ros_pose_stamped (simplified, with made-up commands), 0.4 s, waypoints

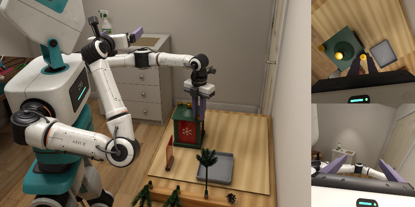R 311 111 605, 17 98 -7, 98 -16 9, 128. L 596 164 191, 0 0 -100, 79 -61 0, 24. Base. Camera 524 -963 924, -9 86 -50, 100 6 -7
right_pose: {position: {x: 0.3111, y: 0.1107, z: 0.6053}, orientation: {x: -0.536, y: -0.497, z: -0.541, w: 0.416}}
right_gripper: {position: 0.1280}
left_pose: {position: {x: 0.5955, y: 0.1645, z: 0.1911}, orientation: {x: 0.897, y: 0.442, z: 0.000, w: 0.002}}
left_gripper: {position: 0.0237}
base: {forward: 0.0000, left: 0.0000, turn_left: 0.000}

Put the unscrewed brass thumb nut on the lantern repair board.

left_pose: {position: {x: 0.5951, y: 0.1642, z: 0.1940}, orientation: {x: 0.719, y: 0.695, z: 0.001, w: -0.001}}
left_gripper: {position: 0.0000}
base: {forward: -0.0001, left: 0.0000, turn_left: 0.000}
